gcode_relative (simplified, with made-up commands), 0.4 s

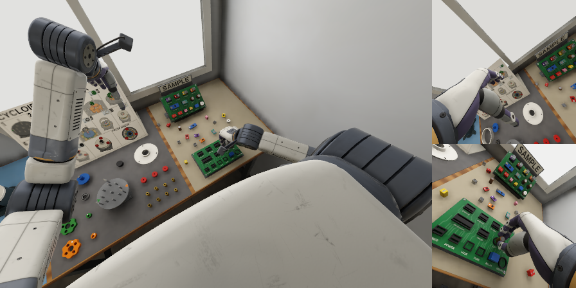R 399 -274 53, 0 0 -100, 100 -1 0, 8, tips 15 35 124, 24 57 125, 6 58 125, -10 42 56, -22 41 51. L 610 19 335, 0 0 -100, -100 0 0, 96, tips 15 12 123, 21 -106 124, 4 -106 125, -13 -107 122, -28 -104 102. Base. Camera 107 -36 690, 44 -27 -86, -53 -85 0

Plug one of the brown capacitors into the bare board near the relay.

T1 G91 G1 X0.1 Y-0.2 Z-4.8 A0.0 B0.0 C0.0 S0.0
